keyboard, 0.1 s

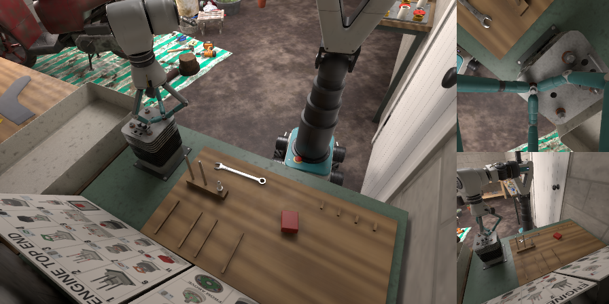R -222 514 535, 0 100 0, -97 0 23, 14, tips 0 -12 165, 12 7 167, -12 7 167. Base. Camera 662, -6 78 62, 100 7 0

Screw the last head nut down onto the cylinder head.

> q12 z2 thumb 0 0 1
